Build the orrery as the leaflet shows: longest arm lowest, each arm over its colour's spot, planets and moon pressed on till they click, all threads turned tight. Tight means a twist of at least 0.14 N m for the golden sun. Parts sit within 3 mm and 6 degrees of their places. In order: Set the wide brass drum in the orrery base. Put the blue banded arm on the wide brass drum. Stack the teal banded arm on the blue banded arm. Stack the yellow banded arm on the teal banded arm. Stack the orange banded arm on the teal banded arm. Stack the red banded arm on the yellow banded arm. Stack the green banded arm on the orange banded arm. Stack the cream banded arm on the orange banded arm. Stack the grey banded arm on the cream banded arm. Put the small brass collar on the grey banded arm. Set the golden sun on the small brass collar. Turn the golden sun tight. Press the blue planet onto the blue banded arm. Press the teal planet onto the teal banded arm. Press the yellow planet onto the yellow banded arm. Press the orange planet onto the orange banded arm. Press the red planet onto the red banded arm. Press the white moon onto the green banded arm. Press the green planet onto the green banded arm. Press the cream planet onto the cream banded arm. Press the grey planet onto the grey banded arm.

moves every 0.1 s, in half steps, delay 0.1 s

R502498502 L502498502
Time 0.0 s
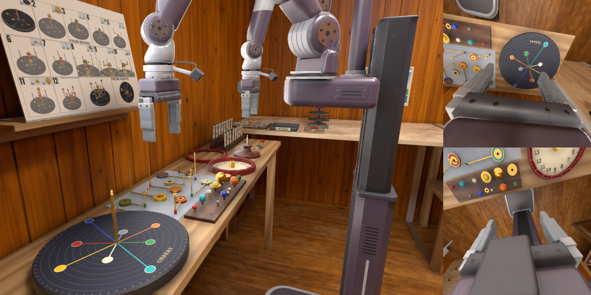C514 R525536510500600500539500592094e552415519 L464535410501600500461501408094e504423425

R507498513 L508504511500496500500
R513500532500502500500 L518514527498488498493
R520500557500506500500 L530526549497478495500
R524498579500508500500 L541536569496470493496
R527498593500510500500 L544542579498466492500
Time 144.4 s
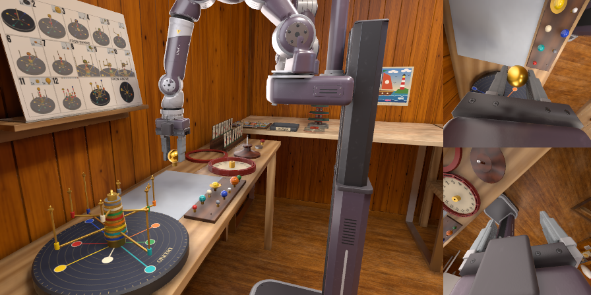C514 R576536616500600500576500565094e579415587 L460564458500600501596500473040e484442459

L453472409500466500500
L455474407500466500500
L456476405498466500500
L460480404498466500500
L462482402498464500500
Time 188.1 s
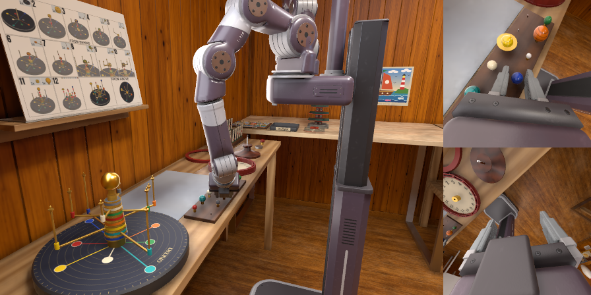C514 R576536616500600500576500565094e579415587 L501601476501570572600499499035e494492431

hold
L500498500502500500465
hold
hold
hold
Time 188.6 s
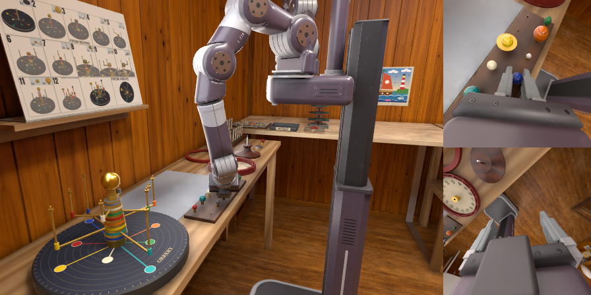C514 R576536616500600500576500565094e579415587 L501601476501569572600499499022e494492431

L502496498
L502486498
L498474498
L480468494500496500500
L463466489500490500500
L441460481500486500500
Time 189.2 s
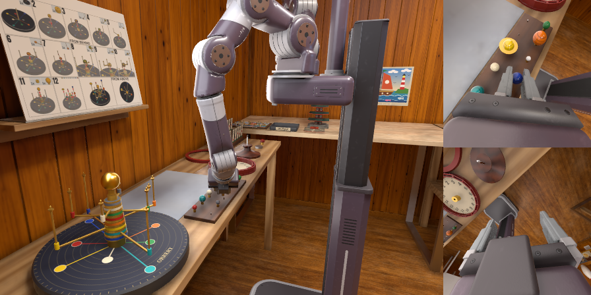C514 R576536616500600500576500565094e579415587 L499596476500569572600500501022e493487430

L423454475500482500500
L415450472502480500500
L413448473502478502500
L412448471500478502500
L414450468500478500500
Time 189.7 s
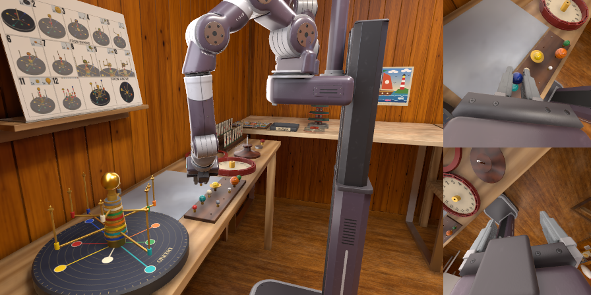C514 R576536616500600500576500565094e579415587 L478584469488569571598499518022e489475429

L415452462500476500500
L414456456500476502500
L415460452500476502500
L416462450500476502500
L416464446500476502500
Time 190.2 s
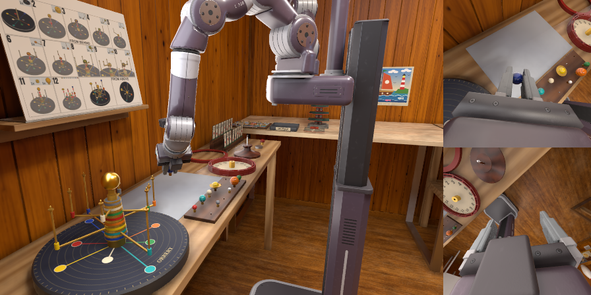C514 R576536616500600500576500565094e579415587 L455572459473570566592499538022e487465427

L417466441500476500500
L420468439500476500500
L422470436500474502500
L421472434500474502500
L423474432498476500500
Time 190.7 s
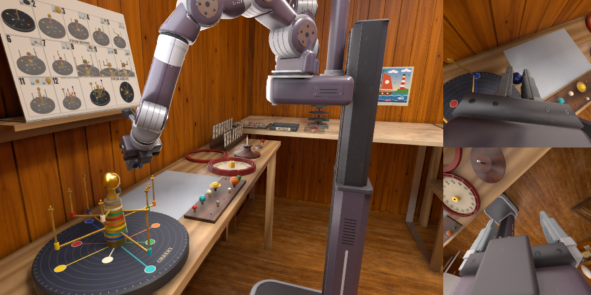C514 R576536616500600500576500565094e579415587 L432563443458569559581499558022e485462423

L425478432498476500500
L428478435498476502500
L445482448498480502500
L464488462500486502500
L482494479500492502500
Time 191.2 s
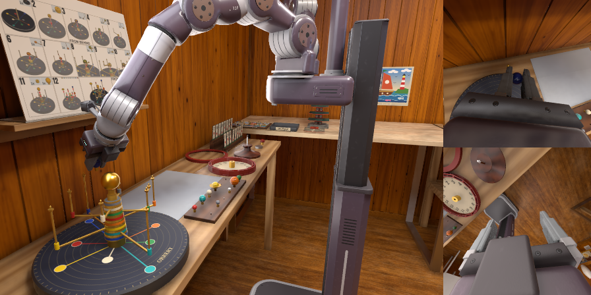C514 R576536616500600500576500565094e579415587 L412558425447569549567499574022e483465419

hold
hold
hold
hold
L504498501
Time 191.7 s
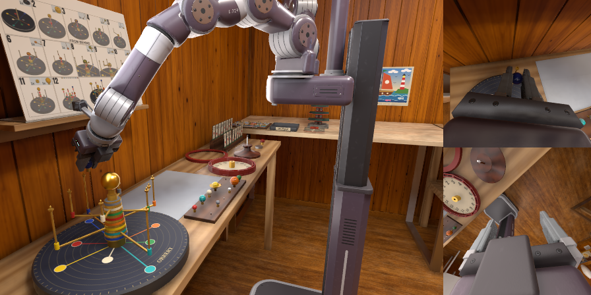C514 R576536616500600500576500565094e579415587 L410557423445569547565500576022e483467418

L505498503
hold
hold
hold
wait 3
L493498507
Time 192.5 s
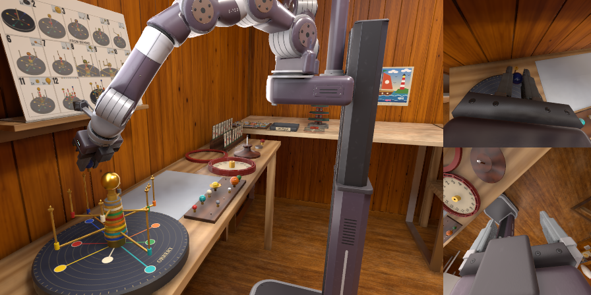C514 R576536616500600500576500565094e579415587 L410557423445569547565500576022e483466419

L481500518
L474502524
L474502524
L483504516
L493508507
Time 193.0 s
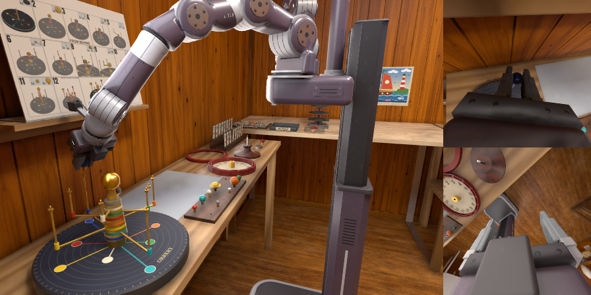C514 R576536616500600500576500565094e579415587 L404558428445569547565499576022e480469422

L498508500
L502510500
L498514502495500497500
L495516507493500493500
L497516507495500495500
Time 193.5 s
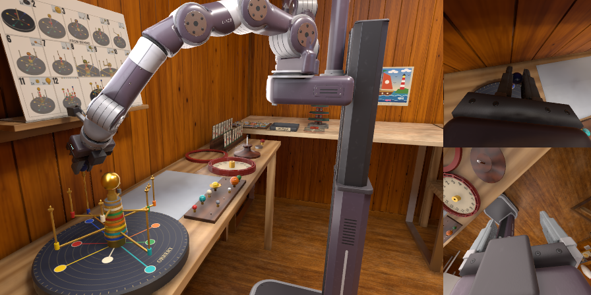C514 R576536616500600500576500565094e579415587 L403562429446571546565500576022e479472423

L501516504497500496500
L502516502
L504514499
L504516499
L506518499
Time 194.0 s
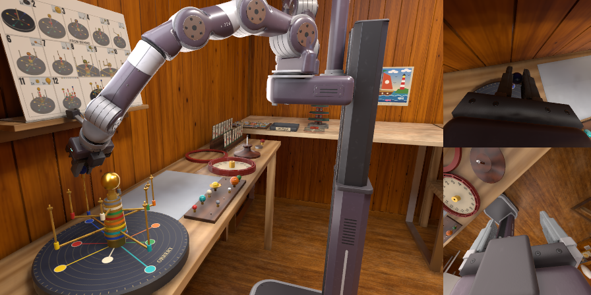C514 R576536616500600500576500565094e579415587 L402564430447572545565500576022e478474424

L506518499
hold
hold
L507502496502500500500
L511488494502500502500
L513482491505500503500
